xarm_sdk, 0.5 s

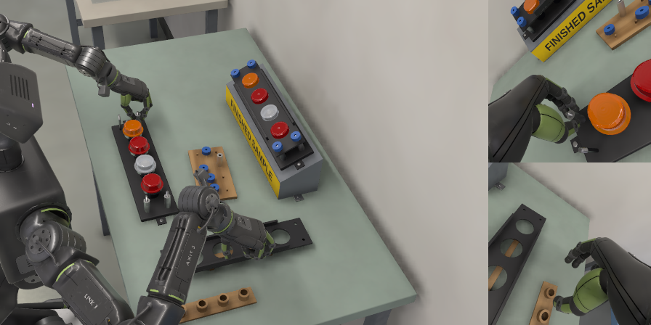R 400 -393 136, -1 0 -100, 94 -34 -1, 57, tips 15 10 124, 24 83 125, 6 83 125, -10 40 66, -21 39 60. L 422 238 54, 3 -1 -100, -97 25 -3, 7, tips 15 -35 124, 24 -57 125, 7 -56 125, -10 -43 56, -22 -42 51. Base. Camera -95 -1113 1261, 40 60 -70, 86 -51 5
right.set_servo_cartesian([400.4, -392.6, 136.2, -179.4, 0.5, 69.9])
right.set_gripper_position(509)
right.move_thumb(15.2, 10.5, 124.4)
right.move_index(23.9, 82.9, 125.3)
right.move_middle(6.4, 83.1, 125.4)
right.move_ring(-9.7, 39.9, 66.0)
right.move_little(-21.4, 39.0, 59.7)
left.set_servo_cartesian([422.0, 238.4, 53.7, -178.3, -0.4, -104.4])
left.set_gripper_position(59)
left.move_thumb(15.5, -34.6, 123.9)
left.move_index(23.9, -56.9, 125.5)
left.move_middle(6.5, -55.5, 124.7)
left.move_ring(-10.4, -43.4, 55.6)
left.move_little(-22.0, -41.8, 51.1)
base.move(0.0, 0.0, 0.0)

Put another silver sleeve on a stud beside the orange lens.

right.set_servo_cartesian([400.4, -392.5, 136.6, -179.4, 0.4, 69.9])
right.set_gripper_position(512)
right.move_thumb(15.4, 10.5, 124.4)
right.move_middle(6.3, 83.4, 125.5)
right.move_ring(-9.8, 40.0, 66.1)
right.move_little(-20.6, 39.4, 59.9)
left.set_servo_cartesian([421.9, 238.7, 47.3, -178.2, -0.4, -104.4])
left.set_gripper_position(0)
left.move_thumb(15.5, -33.6, 123.9)
left.move_index(23.8, -55.8, 125.4)
left.move_middle(6.5, -54.5, 124.6)
left.move_ring(-10.6, -43.7, 55.3)
left.move_little(-21.3, -41.0, 51.6)
base.move(0.0, 0.1, 0.0)
